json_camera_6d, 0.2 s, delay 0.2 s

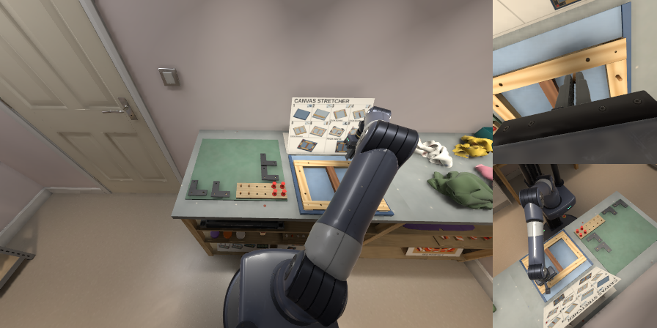R 508 -38 810, -1 65 76, 100 2 0, 7. Base. Camera 682, 0 -65 -76
{"arm": {"position": [0.508, -0.038, 0.810], "rotation": [0.016, -0.758, 0.652, 1.000, 0.017, -0.005], "gripper": 0.007}, "base": [0.000, 0.000, 0.000]}

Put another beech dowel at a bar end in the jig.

{"arm": {"position": [0.537, -0.028, 0.834], "rotation": [0.016, -0.761, 0.649, 1.000, 0.013, -0.010], "gripper": 0.000}, "base": [0.000, 0.000, 0.000]}
